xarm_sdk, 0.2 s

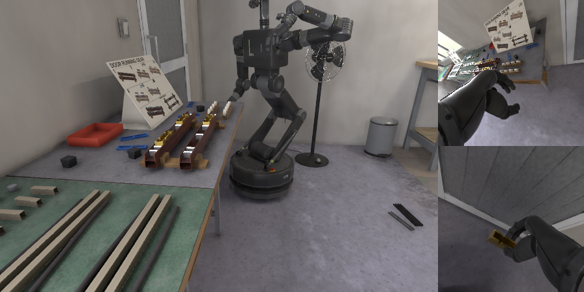R 268 -335 424, 0 0 -100, 57 -82 0, 19, tips 15 30 124, 23 64 126, 6 64 125, -10 42 56, -22 42 51. L 348 400 1106, 1 -1 -100, -98 18 -1, 33, tips 15 -23 124, 24 -71 125, 6 -71 125, -10 -40 66, -22 -39 60. Base. Camera 1429 1381 1196, -54 -75 -38, -80 60 -3
right.set_servo_cartesian([268.5, -334.7, 424.4, 179.9, -0.2, 35.0])
right.set_gripper_position(166)
right.move_thumb(14.7, 30.2, 124.4)
right.move_index(23.4, 63.9, 125.6)
right.move_middle(5.9, 64.1, 125.5)
right.move_ring(-10.0, 42.3, 56.0)
right.move_little(-22.0, 41.7, 51.0)
left.set_servo_cartesian([347.5, 399.7, 1106.3, -179.6, -0.3, -100.1])
left.set_gripper_position(296)
left.move_thumb(15.1, -22.6, 124.2)
left.move_index(24.1, -71.2, 125.4)
left.move_middle(6.2, -70.9, 125.1)
left.move_ring(-10.2, -39.9, 66.0)
left.move_little(-21.7, -38.7, 59.7)
base.move(0.0, 0.0, 0.0)

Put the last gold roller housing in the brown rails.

right.set_servo_cartesian([269.3, -334.5, 424.8, 180.0, -0.2, 35.0])
right.set_gripper_position(36)
right.move_thumb(17.1, 54.7, 115.5)
right.move_index(21.6, 51.6, 121.7)
right.move_middle(5.3, 52.8, 120.7)
right.move_ring(-10.2, 42.5, 55.8)
right.move_little(-21.3, 40.9, 51.7)
left.set_servo_cartesian([348.6, 399.6, 1105.9, -179.7, -0.3, -100.1])
left.set_gripper_position(298)
left.move_thumb(14.9, -22.0, 124.3)
left.move_index(24.1, -71.1, 125.4)
left.move_middle(6.3, -71.6, 125.3)
left.move_ring(-10.3, -39.9, 66.0)
left.move_little(-21.4, -38.6, 59.7)
base.move(-0.6, 56.2, -4.2)
